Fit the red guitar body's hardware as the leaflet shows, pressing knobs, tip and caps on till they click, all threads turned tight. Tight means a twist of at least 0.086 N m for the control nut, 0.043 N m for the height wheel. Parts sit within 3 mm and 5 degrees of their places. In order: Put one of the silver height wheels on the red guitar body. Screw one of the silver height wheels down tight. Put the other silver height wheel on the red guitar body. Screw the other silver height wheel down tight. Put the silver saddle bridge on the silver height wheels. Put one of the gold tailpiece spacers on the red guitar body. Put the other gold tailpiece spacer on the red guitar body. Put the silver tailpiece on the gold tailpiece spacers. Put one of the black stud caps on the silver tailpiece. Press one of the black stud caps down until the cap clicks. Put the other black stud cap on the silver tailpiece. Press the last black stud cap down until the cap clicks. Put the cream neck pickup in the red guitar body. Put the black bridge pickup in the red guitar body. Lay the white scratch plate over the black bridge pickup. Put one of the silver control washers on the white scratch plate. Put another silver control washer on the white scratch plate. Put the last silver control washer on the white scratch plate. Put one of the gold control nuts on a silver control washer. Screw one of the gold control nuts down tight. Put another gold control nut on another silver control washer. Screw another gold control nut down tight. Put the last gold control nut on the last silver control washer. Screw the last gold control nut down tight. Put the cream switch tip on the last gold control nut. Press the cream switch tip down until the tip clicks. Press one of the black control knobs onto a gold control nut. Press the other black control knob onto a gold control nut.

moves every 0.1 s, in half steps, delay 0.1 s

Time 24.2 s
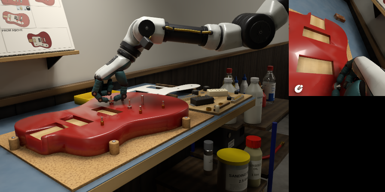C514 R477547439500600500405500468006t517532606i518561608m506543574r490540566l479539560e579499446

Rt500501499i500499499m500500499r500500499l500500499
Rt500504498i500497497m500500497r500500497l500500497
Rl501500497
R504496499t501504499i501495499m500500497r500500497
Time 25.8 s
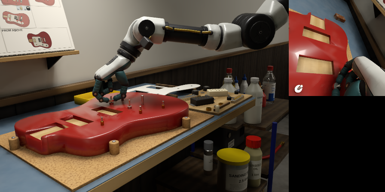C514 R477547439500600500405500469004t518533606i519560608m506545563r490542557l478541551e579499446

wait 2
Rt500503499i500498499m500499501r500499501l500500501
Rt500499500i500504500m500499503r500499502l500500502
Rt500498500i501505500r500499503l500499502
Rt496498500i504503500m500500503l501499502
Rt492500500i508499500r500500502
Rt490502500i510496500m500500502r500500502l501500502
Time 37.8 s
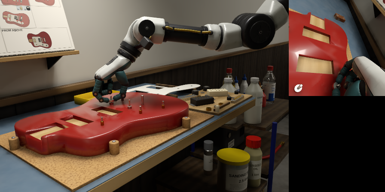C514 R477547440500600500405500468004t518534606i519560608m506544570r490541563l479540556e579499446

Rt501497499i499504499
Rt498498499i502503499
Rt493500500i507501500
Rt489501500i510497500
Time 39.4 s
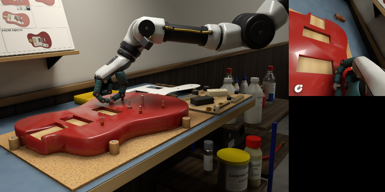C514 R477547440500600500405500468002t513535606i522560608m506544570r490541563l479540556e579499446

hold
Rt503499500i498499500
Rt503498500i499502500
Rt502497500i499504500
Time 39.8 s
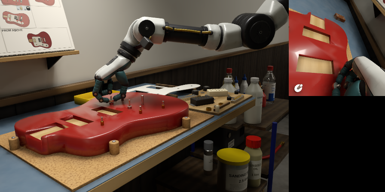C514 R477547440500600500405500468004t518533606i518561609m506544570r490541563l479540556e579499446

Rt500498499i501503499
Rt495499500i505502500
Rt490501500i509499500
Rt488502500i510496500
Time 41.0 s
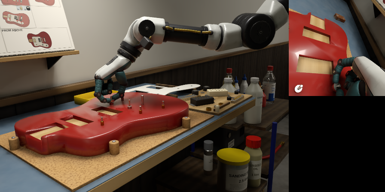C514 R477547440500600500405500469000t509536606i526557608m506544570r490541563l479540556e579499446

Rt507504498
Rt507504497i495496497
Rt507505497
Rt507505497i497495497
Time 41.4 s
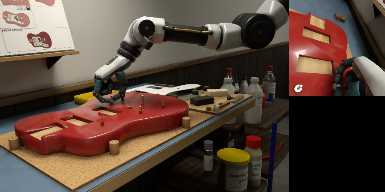C514 R477547440500600500405500468002t514534606i521560609m506544570r490541563l479540556e579499446

hold
R502498496t503499500i499501500
Rt502497499i500504499
Rt501497499
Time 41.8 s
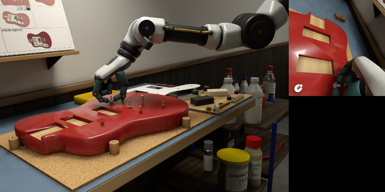C514 R477547440500600500405500468005t519533606i518561609m506544570r490541563l479540556e579499446

Rt497498500i503502500
Rt492500500i507500500
Rt488502500i510497500
Rt490503500i508496500
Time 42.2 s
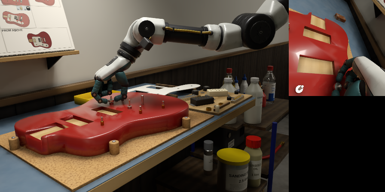C514 R477547439500600500405500468008t514531606i523564608m506544570r490541563l479540556e579499446

Rt495504500i503495500
Rt502506500i498493499
Rt505508499i495492498
Rt506506499
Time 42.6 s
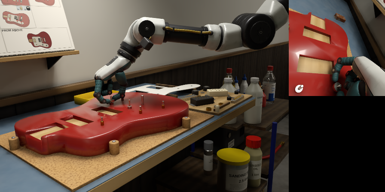C514 R477547439500600500405500468000t508535606i527557608m506544570r490541563l479540556e579499446

hold
Rt505504498
Rt506504497i496496497
Rt507504497
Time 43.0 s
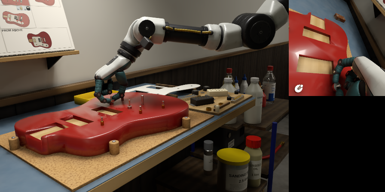C514 R477547440500600500405500469000t510536606i526557609m506544570r490541563l479540556e579499446

Rt507504498i495496497
Rt507504498i496496497
Rt507505498
Rt506505497i498494497
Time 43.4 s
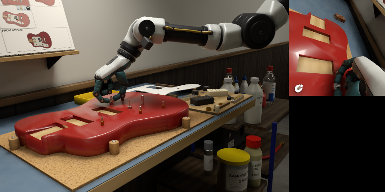C514 R477547440500600500405500468003t515534606i520560609m506544570r490541563l479540556e579499446

Rt503499499i498500499
Rt502498499i499503499
Rt501497499i499504499
Rt499498500i502503500
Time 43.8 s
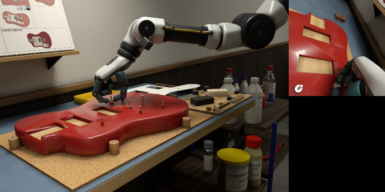C514 R477547439500600500405500468006t519532605i518562608m506544570r490541563l479540556e579499446

Rt494499500i506501500
Rt490501501i510498500
Rt489503501i510496500
Rt493504500i505495500
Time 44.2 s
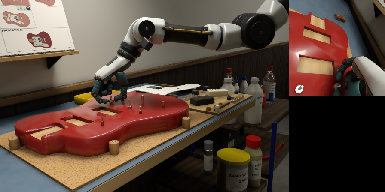C514 R477547439500600500405500468008t511531606i526563608m506544570r490541563l479540556e579500446

Rt499505499i499494499
Rt504507498i496492498
Rt505507498i495493497
Rt506505499i497495498
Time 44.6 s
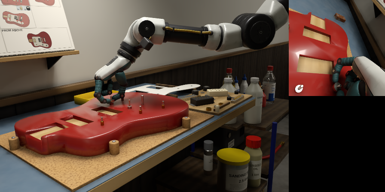C514 R477547439500600500405500468000t508536606i527556608m506544570r490541563l479540556e579499446

Ri497496498
Rt506504498i497496498
Rt506504498i496497498
Rt507504497i495497497
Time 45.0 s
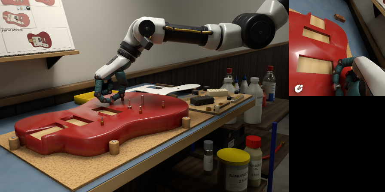C514 R477547440500600500405500469000t511536606i525557608m506544570r490541563l479540556e579499446

Rt507504497
Rt507505497i496495497
Rt506505497
hold
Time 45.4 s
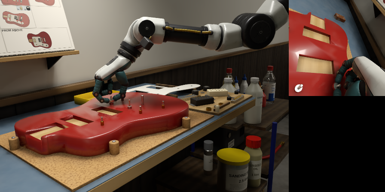C514 R477547440500600500405500468003t516534606i519560608m506544570r490541563l479540556e579499446

Rt502498500i499501500
Rt502497500i499504500
Rt500497500i500504500
Rt496499500i504502500
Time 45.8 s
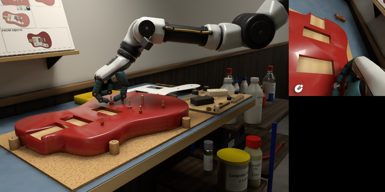C514 R477547439500600500405500468007t519531606i518563609m506544570r490541563l479540556e579499446

Rt491501500i508499500
Rt489502500i510497499
Rt491503500i507496499
Rt497504499i502495499
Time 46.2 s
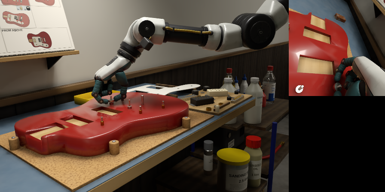C514 R477547439500600500405500468006t509532606i527562608m506544570r490541563l479540556e579500446

Rt503507499i498493499
Rt506508498i496492498
Rt506505499
Ri497496498
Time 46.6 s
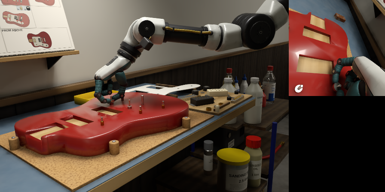C514 R477547440500600500405500469000t509536606i527556608m506544570r490541563l479540556e579499446

Rt505504498i496496497
Rt506504498i496497498
Rt507504498i496497498
Rt507504497i496496497
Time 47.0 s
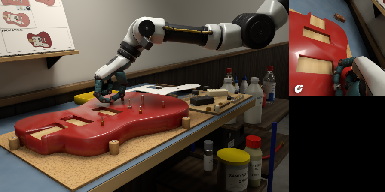C514 R477547440500600500405500469000t511535606i525557608m506544570r490541563l479540556e579499446

Rt507505497i496496497
Rt507505497i497495497
hold
Rt503499500i499500500
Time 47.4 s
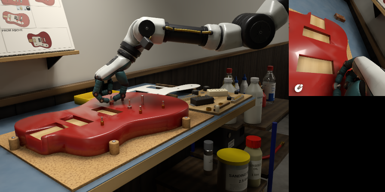C514 R477547440500600500405500468003t516534606i519560608m506544570r490541563l479540556e579499446

Rt502498500i499503500
Rt501497500i499504500
Rt498498499i502503499
Rt493499500i506501500
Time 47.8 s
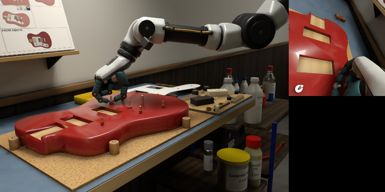C514 R477547439500600500405500468008t519531606i518563608m506544570r490541563l479540556e579499446

R502496500t489501500i510498500
Rt490503500i509496500
Rt495504499i505495499
Rt501506499i499493498
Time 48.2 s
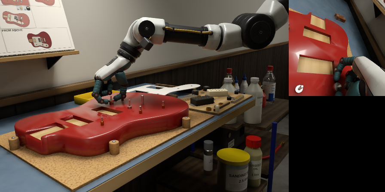C514 R477547439500600500405500468006t508532606i528562608m506544570r490541563l479540556e579499446

Rt504507499i495492498
Rt505506499i495493498
Rt505505499i497496499
Ri497496498
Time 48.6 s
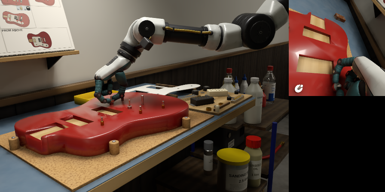C514 R477547440500600500405500469000t509536606i526556608m506544570r490541563l479540556e579499446

Rt506504498
Rt507503498i496497498
Ri496497497
Rt507504497i495496497
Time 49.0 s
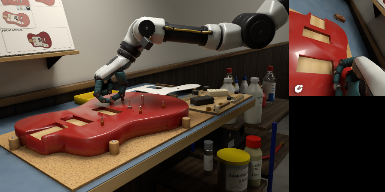C514 R477547440500600500405500468001t512535606i524558608m506544570r490541563l479540556e579499446

Rt507505497
hold
Rt503499500i499500500
Rt502498500i499502500
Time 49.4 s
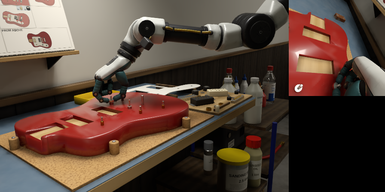C514 R477547440500600500405500468003t518534606i519560608m506544570r490541563l479540556e579499446

Rt502497500i499504500
Rt500498499i501503499
Rt495499500i505502500
Rt490501500i509499500
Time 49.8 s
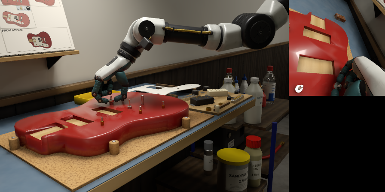C514 R477547439500600500405500468008t519531606i519564608m506544570r490541563l479540556e579499446

Rt489502500i510496500
Rt492503500i506495500
Rt498505499i501494499
Rt503507499i496493498
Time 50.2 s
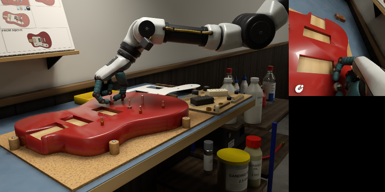C514 R477547439500600500405500468004t507533606i529560608m506544570r490541563l479540556e579499446

Rt505508498i495492497
Rt505505499i496495498
Rt505504498i497496498
Rt506504498
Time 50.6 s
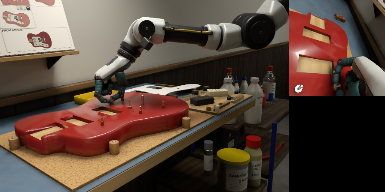C514 R477547440500600500405500469000t509536606i526556608m506544570r490541563l479540556e579499446

Rt507504498i497497498
Rt507504498i496497498
Rt507504498i495496498
Rt507504497
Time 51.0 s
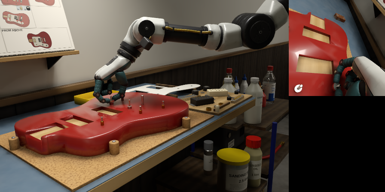C514 R477547440500600500405500468002t513535606i523559609m506544570r490541563l479540556e579499446

Rt506505497i497495497
Rt505505497
Rt503499500i499501499
Rt502497500i499504500
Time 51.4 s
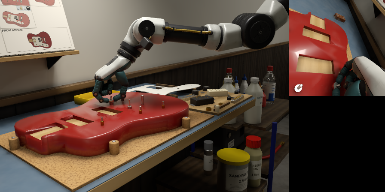C514 R477547440500600500405500468004t518534606i518560609m506544570r490541563l479540556e579499446

hold
Rt497498500i503502500
Rt492500500i508500500
Rt489502500i511497500
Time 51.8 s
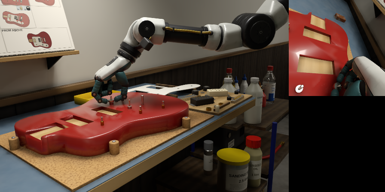C514 R477547439500600500405500468008t517531606i520564609m506544570r490541563l479540556e579499446

Rt490503500i508496500
Rt495504499i503495499
Rt501506499i498493498
Rt505508498i495492497
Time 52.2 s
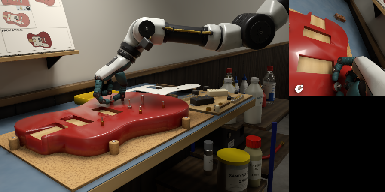C514 R477547439500600500405500468003t507534606i529559608m506544570r490541563l479540556e579499446

Rt506506499
hold
Rt505504498i497496498
Rt506503498i496496498
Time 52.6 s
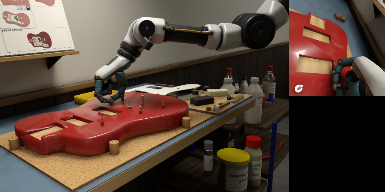C514 R477547440500600500405500469000t509536606i526557608m506544570r490541563l479540556e579499446

Rt507503498i496497498
Rt507504497i496496497
Rt507504497i496496497
Rt507505497
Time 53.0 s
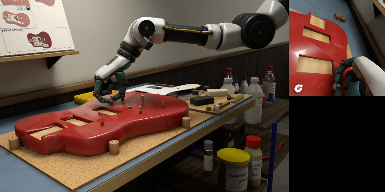C514 R477547440500600500405500468002t514535606i522559609m506544570r490541563l479540556e579499446

Ri498494497
Rt503499500i499500500
Rt502498500i499503500
Rt502497499i500504499
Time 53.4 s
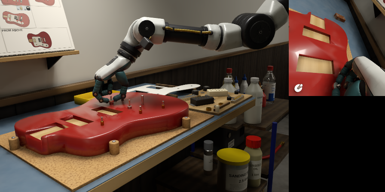C514 R477547440500600500405500468004t518533606i518561609m506544570r490541563l479540556e579499446

Rt499498499i501503499
Rt494499500i506501500
Rt489501500i509498500
Rt489502500i510496500
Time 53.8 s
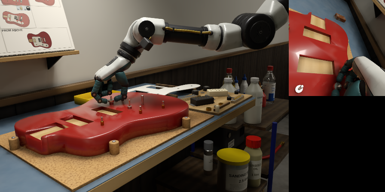C514 R477547439500600500405500468008t515531606i522564608m506544570r490541563l479540556e579499446

Rt493503500i505495500
Rt500505500i500494499
Rt504508499i496492498
Rt505508498i495493497
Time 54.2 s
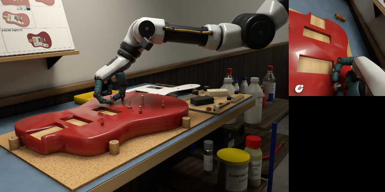C514 R477547439500600500405500468001t508535606i528558608m506544570r490541563l479540556e579499446

Rt505505499
Ri497496498
Rt506503498i497496498
Rt506503498i496497498
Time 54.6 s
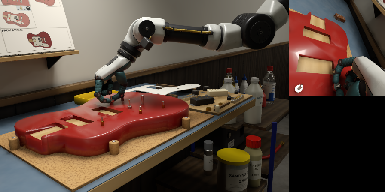C514 R477547440500600500405500469000t509536606i526557608m506544570r490541563l479540556e579499446

Rt507504497
Rt507504497i496496497
Rt507505497i496495497
Rt507505497
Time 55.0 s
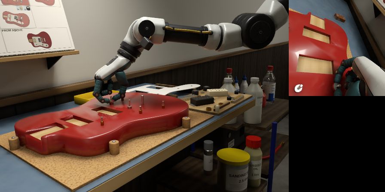C514 R477547440500600500405500468002t514535606i521560609m506544570r490541563l479540556e579499446

Ri499494497
Rt502498500i499501500
Rt501497500i499504500
Ri500504500
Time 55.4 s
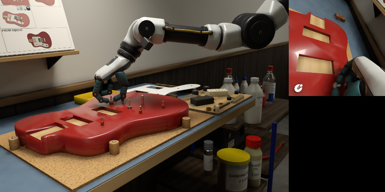C514 R477547440500600500405500468004t519533606i518560608m506544570r490541563l479540556e579499446

Rt496499500i504502500
Rt491501500i508499500
Rt488502500i510497500
Rt491503499i507496499
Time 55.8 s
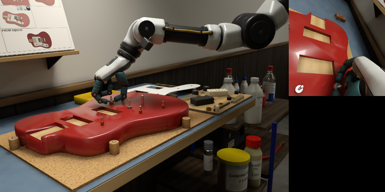C514 R477547439500600500405500468008t513531606i524563609m506544570r490541563l479540556e579499446

Rt497504499i502495499
Rt503506499i498493498
Rt506508499i496492498
Rt506505499
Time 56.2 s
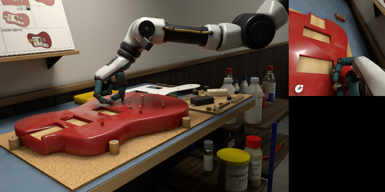C514 R477547440500600500405500468000t508536606i527557607m506544570r490541563l479540556e579499446

Ri497496498
Rt505504498i496496497
Rt506504498i496497497
Rt507504498i496497498
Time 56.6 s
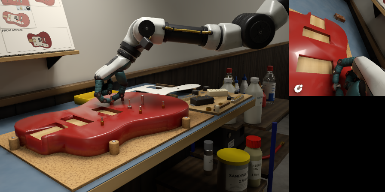C514 R477547440500600500405500469000t510536606i525557608m506544570r490541563l479540556e579499446

Rt507504498i496496498
Rt507505497i496496497
Rt507505497i497495497
hold
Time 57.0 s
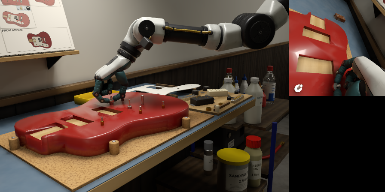C514 R477547440500600500405500468003t515534606i520560608m506544570r490541563l479540556e579499446

Rt503499500i498500500
Rt502498500i498503500
Rt502497500i499504500
Rt498498499i502503499
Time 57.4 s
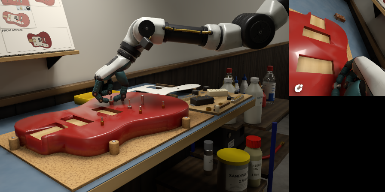C514 R477547439500600500405500468006t519532606i518562609m506544570r490541563l479540556e579499446

Rt493500500i507501500
Rt489501500i510498500
Rt489502500i509496500
Rt494504499i504495499
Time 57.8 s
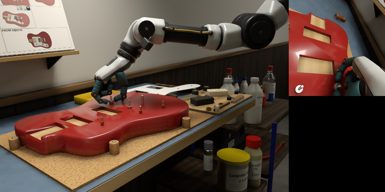C514 R477547439500600500405500468007t510531606i526563608m506544570r490541563l479540556e579499446

Rt501506499i499493499
Rt505508499i496492498
Rt506506499i496494498
hold
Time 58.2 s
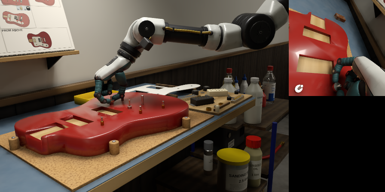C514 R477547440500600500405500468000t509536606i527556608m506544570r490541563l479540556e579499446

Rt505504498i496496498
Rt506503498i496496498
Rt507503498i496496498
Rt507504497i496496497
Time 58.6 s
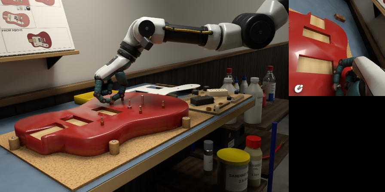C514 R477547440500600500405500468001t511535606i524557608m506544570r490541563l479540556e579499446

Rt507505497i496496497
Rt507505497i497495497
hold
Rt503499500i499500500
